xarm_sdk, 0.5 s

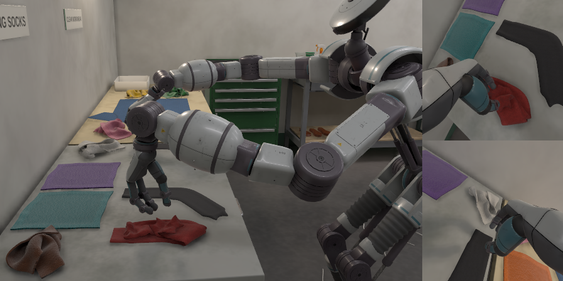R 924 -472 885, -1 0 -100, 100 -8 -1, 40, tips 21 28 153, 30 88 155, 6 88 154. L 837 307 888, -43 27 -86, -73 46 50, 34, tips 21 -31 153, 30 -85 154, 6 -86 154. Base. Camera 818 1332 1394, -12 -95 -30, -99 12 1
right.set_servo_cartesian([924.2, -472.1, 884.6, -179.5, -0.1, 85.1])
right.set_gripper_position(286)
right.move_thumb(21.3, 27.7, 153.0)
right.move_index(29.9, 88.3, 154.7)
right.move_middle(6.0, 87.9, 154.2)
left.set_servo_cartesian([837.0, 307.4, 887.9, 149.9, -0.1, -122.3])
left.set_gripper_position(242)
left.move_thumb(21.1, -31.1, 153.0)
left.move_index(29.9, -85.1, 154.4)
left.move_middle(5.7, -85.6, 154.4)
base.move(0.0, 0.0, 0.0)

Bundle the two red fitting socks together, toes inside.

right.set_servo_cartesian([924.3, -472.0, 884.8, -179.5, 0.0, 85.1])
right.set_gripper_position(288)
right.move_thumb(21.4, 27.5, 153.0)
right.move_middle(6.0, 88.6, 154.3)
left.set_servo_cartesian([875.7, 314.5, 891.3, 162.6, 0.0, -108.5])
left.set_gripper_position(313)
left.move_thumb(21.0, -27.1, 153.0)
left.move_index(29.9, -89.4, 154.4)
left.move_middle(5.7, -89.4, 154.5)
base.move(0.1, -0.1, 0.0)
